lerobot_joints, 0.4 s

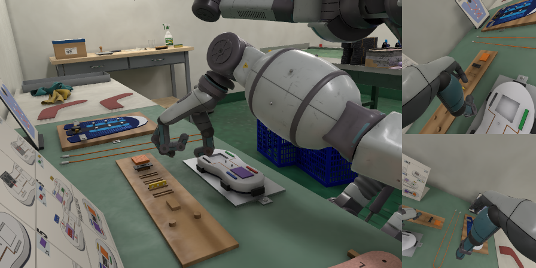R joints 126 48 -56 118 -105 107 -119, 654 -171 439, 0 0 -100, 100 0 0, 119, tips 21 -14 152, 30 130 154, 6 130 155. L joints 78 42 -52 123 40 -83 43, 677 80 61, 2 -1 -100, -94 34 -2, 25, tips 24 -27 134, 25 -90 135, 9 -54 92. Torso joints 378. Camera 795 776 351, -21 -92 -32, -97 24 -7
{"right_j1.pos": 125.7, "right_j2.pos": 48.4, "right_j3.pos": -56.1, "right_j4.pos": 118.1, "right_j5.pos": -105.3, "right_j6.pos": 106.5, "right_j7.pos": -118.7, "right_grip.pos": 100, "right_thumb_x.pos": 21.3, "right_thumb_y.pos": -13.6, "right_thumb_z.pos": 151.9, "right_index_x.pos": 30.0, "right_index_y.pos": 129.6, "right_index_z.pos": 153.6, "right_middle_x.pos": 5.7, "right_middle_y.pos": 130.2, "right_middle_z.pos": 154.5, "left_j1.pos": 78.1, "left_j2.pos": 41.8, "left_j3.pos": -51.7, "left_j4.pos": 122.9, "left_j5.pos": 39.7, "left_j6.pos": -83.1, "left_j7.pos": 42.7, "left_grip.pos": 21, "left_thumb_x.pos": 23.7, "left_thumb_y.pos": -26.7, "left_thumb_z.pos": 133.7, "left_index_x.pos": 24.7, "left_index_y.pos": -89.5, "left_index_z.pos": 135.5, "left_middle_x.pos": 8.9, "left_middle_y.pos": -54.5, "left_middle_z.pos": 92.4, "t1.pos": 377.5}

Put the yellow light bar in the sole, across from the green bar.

{"right_j1.pos": 125.6, "right_j2.pos": 48.4, "right_j3.pos": -56.2, "right_j4.pos": 118.1, "right_j5.pos": -105.3, "right_j6.pos": 106.5, "right_j7.pos": -118.7, "right_grip.pos": 100, "right_thumb_x.pos": 21.2, "right_thumb_y.pos": -13.5, "right_thumb_z.pos": 151.9, "right_index_x.pos": 30.0, "right_index_y.pos": 129.5, "right_index_z.pos": 153.6, "right_middle_x.pos": 5.7, "right_middle_y.pos": 130.2, "right_middle_z.pos": 154.5, "left_j1.pos": 79.3, "left_j2.pos": 36.2, "left_j3.pos": -52.2, "left_j4.pos": 116.8, "left_j5.pos": 27.9, "left_j6.pos": -94.8, "left_j7.pos": 59.9, "left_grip.pos": 20, "left_thumb_x.pos": 23.8, "left_thumb_y.pos": -26.6, "left_thumb_z.pos": 133.7, "left_index_x.pos": 24.6, "left_index_y.pos": -88.9, "left_index_z.pos": 135.4, "left_middle_x.pos": 8.9, "left_middle_y.pos": -54.6, "left_middle_z.pos": 92.3, "t1.pos": 378.0}
